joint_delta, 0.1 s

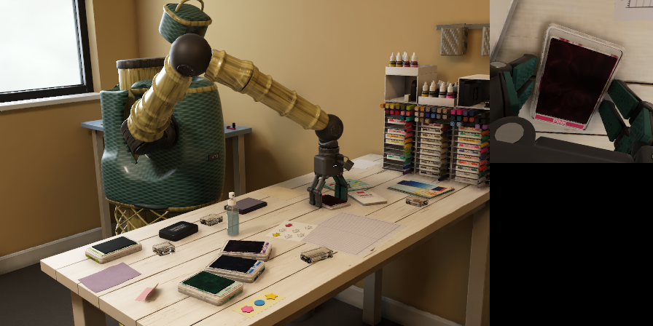R joints 127 21 46 106 -58 -58 81, 706 -36 11, 0 0 -100, -35 -94 0, 90. Torso joints 413. Base. Camera 1506 -1471 542, -60 76 -24, 79 61 -3

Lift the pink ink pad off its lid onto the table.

R499501501499501499498504
